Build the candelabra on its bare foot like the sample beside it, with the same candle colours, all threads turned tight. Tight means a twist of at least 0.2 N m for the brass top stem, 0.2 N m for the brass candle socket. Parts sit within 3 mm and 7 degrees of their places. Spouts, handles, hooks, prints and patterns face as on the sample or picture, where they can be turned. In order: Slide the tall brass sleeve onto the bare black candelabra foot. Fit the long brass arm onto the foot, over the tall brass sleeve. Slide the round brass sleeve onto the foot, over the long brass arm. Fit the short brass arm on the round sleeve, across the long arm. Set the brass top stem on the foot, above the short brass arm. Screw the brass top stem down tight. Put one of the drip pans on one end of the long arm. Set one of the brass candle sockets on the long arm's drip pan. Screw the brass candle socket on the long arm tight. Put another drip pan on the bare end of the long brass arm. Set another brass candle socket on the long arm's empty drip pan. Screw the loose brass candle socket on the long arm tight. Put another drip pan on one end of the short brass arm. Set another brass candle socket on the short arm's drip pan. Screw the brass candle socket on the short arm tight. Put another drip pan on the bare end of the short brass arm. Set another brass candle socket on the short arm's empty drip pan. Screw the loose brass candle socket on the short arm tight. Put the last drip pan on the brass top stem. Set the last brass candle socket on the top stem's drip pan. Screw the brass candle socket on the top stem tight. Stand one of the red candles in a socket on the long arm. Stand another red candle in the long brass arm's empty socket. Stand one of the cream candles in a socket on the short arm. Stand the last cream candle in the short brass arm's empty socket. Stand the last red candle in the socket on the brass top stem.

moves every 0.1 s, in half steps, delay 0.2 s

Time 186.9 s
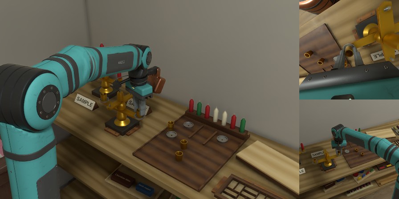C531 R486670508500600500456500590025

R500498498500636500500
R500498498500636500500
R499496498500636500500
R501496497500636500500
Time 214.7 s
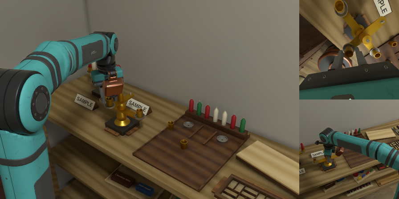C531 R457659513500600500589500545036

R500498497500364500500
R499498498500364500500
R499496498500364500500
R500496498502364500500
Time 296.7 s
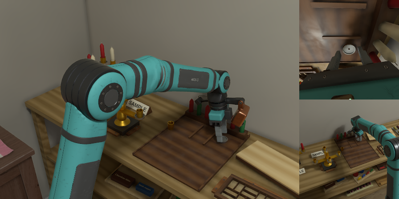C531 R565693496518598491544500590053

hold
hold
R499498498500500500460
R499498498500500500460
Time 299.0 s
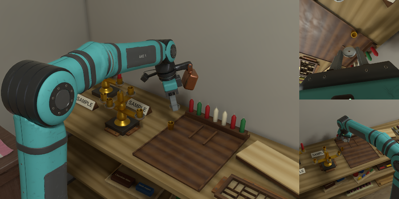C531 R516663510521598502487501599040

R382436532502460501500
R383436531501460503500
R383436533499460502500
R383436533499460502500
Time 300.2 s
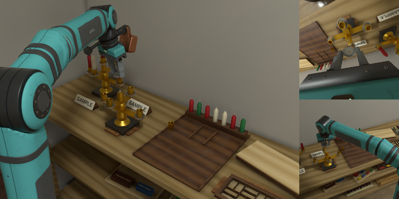C531 R466637525515598513433501574040

hold
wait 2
R503498497
hold
hold
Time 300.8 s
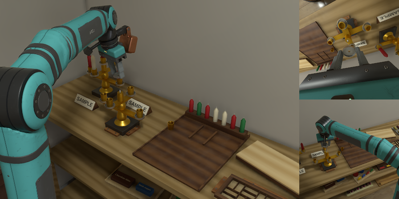C531 R466637525515598513433501574040

R501496496
hold
hold
R501514496
R501532496
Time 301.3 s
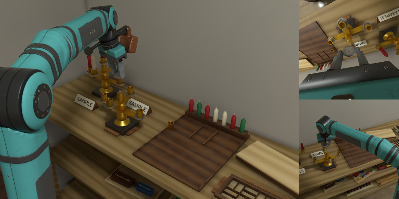C531 R466637525515598513433501574040

R501554496
R500560494
R500556497
R500544497
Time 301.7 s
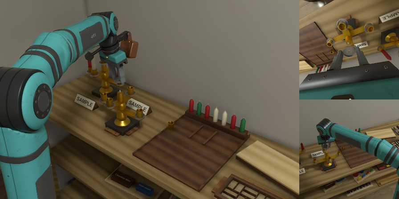C531 R466645525515598513433501574040

R500530497
R500522497
R500518497
R500516497
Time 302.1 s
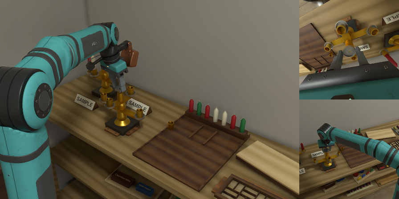C531 R466652524515598513433501574040

R500510497
hold
hold
R500498497500500500510
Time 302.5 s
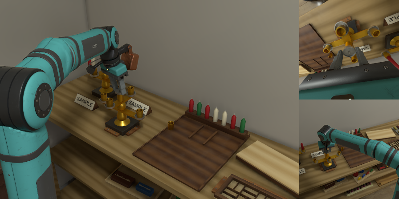C531 R466655524515598513433501574040

hold
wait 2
R501494496
R506476497501498501500
R515458495501494501500
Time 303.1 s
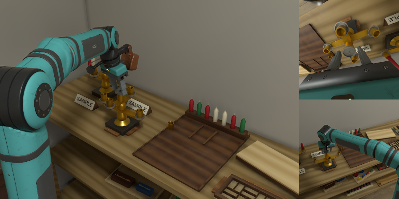C531 R466655524515598513433501574050

R549456491497482503500
R583472484493472507500
R609504480490464507500
R613534480490462510500
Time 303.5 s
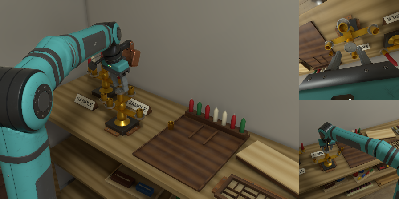C531 R469650524514598513430500571050

R606560480489464506500
R599574480491466504500
R595584482491468504500
R593584481491468505500
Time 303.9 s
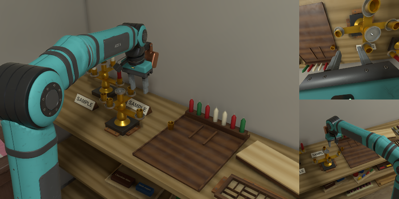C531 R488654521506599509416500554050

R594584481491468505500
R590580481491470504500
R575566484492476501500
R555548488494482500500
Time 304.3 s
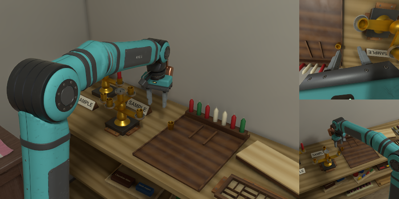C531 R505669518501600504407499536050

R531524491
R513508494
hold
hold
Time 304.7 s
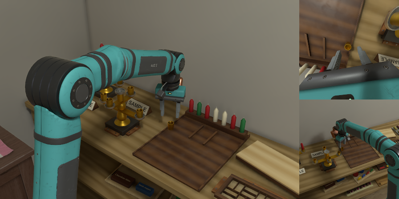C531 R516680516500600500403500524050

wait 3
R500496500
R500496500500498500500
hold
R500498498
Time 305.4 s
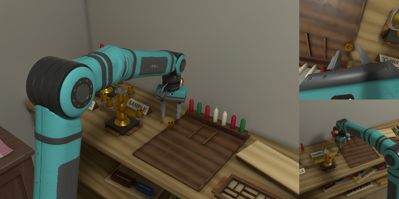C531 R517680516500600500403500524050

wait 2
R500512498500500500488
R500526498
R500540498
R500544498
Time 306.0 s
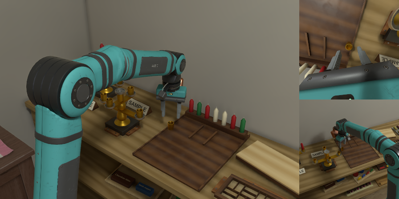C531 R517680516500600500403500523040

R499540496
R500530498
R500516498
hold
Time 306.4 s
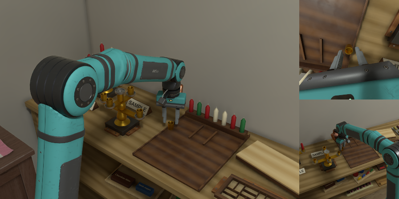C531 R517688516500600500403500523038

hold
hold
R501498498500500500462
hold
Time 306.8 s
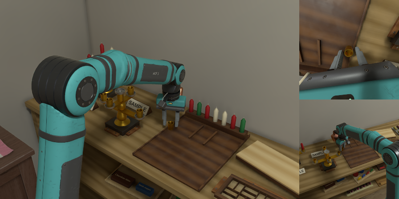C531 R517690516500600500403500523038

hold
hold
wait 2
R495472497
R485446499500496500500
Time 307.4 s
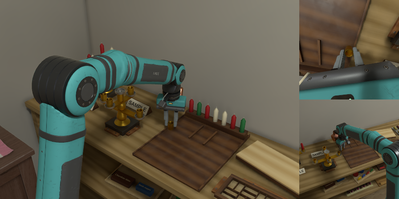C531 R517690516500600500403500523026

R460416504502488500500
R434404509502478500500
R413398515500470500500
R403400515500468500500
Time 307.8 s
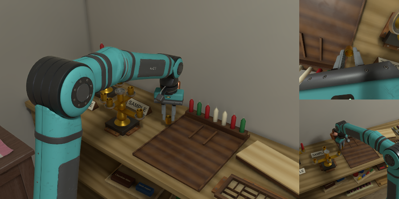C531 R513681517500600500402500519026

R401400516500466502500
R403402513500466502500
R402402514500466502500
R401404515500466500500
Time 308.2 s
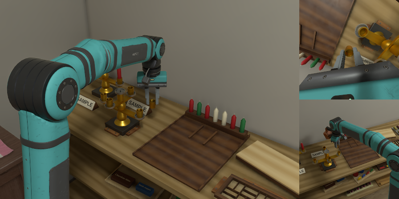C531 R494662520500600500400500497026

R396410517500466500500
R395420516500464502500
R408440513502468502500
R427460511501474502500
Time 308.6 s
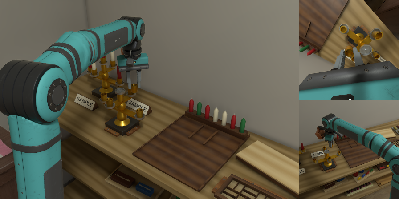C531 R478648523501600500402501478026

R457482504
R480496502
hold
hold
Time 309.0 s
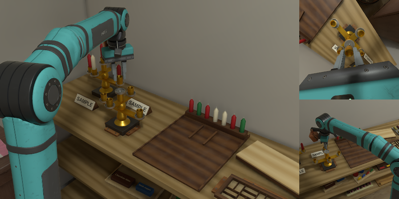C531 R466641525500600501406500465026

hold
hold
R501512498
R501526496498500499500
R501534496
